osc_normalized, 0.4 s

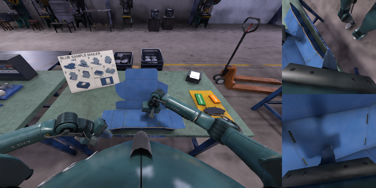R 455 -38 15, 0 26 -97, -4 97 25, 0. L 290 161 96, 13 -47 -88, -58 68 -45, 0. Base. Head 0 46. Camera 108 0 585, 70 0 -72, 0 -100 0

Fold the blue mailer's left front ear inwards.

[0.000, 0.000, 0.000, 0.000, 0.000, 0.000, 1.00, 0.069, 0.040, -0.326, 0.000, 0.011, -0.014, 1.00, 0.000, 0.000, 0.000, 0.000, 0.000]
